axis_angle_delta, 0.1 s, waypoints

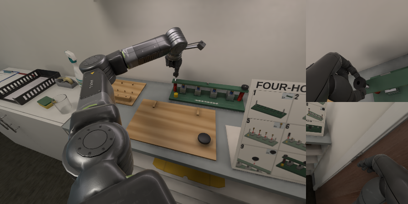R 347 -363 312, 0 0 -100, 100 0 0, 96, tips 15 -12 123, 21 106 124, 4 106 125, -13 107 122, -28 104 102. L 452 592 133, 0 1 -100, -53 -85 0, 12, tips 16 -29 124, 16 -66 125, 7 -45 63, -10 -43 56, -22 -42 51. Base. Head 62 39. Camera 70 76 495, 31 69 -66, 88 -47 -7

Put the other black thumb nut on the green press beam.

right position: 0.1 0.0 0.0
left position: -0.1 -0.1 -0.9; rotation: 0.88 -0.48 0.00 1.5; gripper: 0.0; thumb: 0.1 -1.3 -0.4; index: 0.2 1.3 -0.4; middle: 0.0 0.0 0.0; ring: 0.0 0.1 0.0; little: 0.1 0.1 0.0
base: 0.0 0.0 0.0
head: -0.2 0.0
